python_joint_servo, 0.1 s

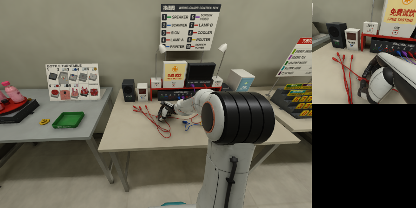R joints 4 16 115 -99 -26 135, 685 99 6, 7 50 -86, 99 -13 1, 0, tips 25 49 155, 26 76 158, 9 63 92, -14 60 82, -31 58 74. Torso joints 341. Base. Head -3 37. Camera 28 152 622, 80 -4 -60, -5 -100 0
arm.servo_j([0.068, 0.286, 2.001, -1.722, -0.457, 2.364])
arm.gripper.move(0.000)
arm.move_thumb(0.025, 0.049, 0.155)
arm.move_index(0.026, 0.076, 0.158)
arm.move_middle(0.009, 0.063, 0.092)
arm.move_ring(-0.014, 0.060, 0.082)
arm.move_little(-0.031, 0.058, 0.074)
torso.move(0.341)
base.move(0.000, 0.000, 0.000)
head.move(-0.051, 0.644)

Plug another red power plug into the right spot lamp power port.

arm.servo_j([0.074, 0.297, 1.997, -1.706, -0.478, 2.340])
arm.gripper.move(0.001)
arm.move_thumb(0.025, 0.054, 0.153)
arm.move_index(0.027, 0.070, 0.155)
arm.move_ring(-0.014, 0.061, 0.081)
arm.move_little(-0.030, 0.058, 0.074)
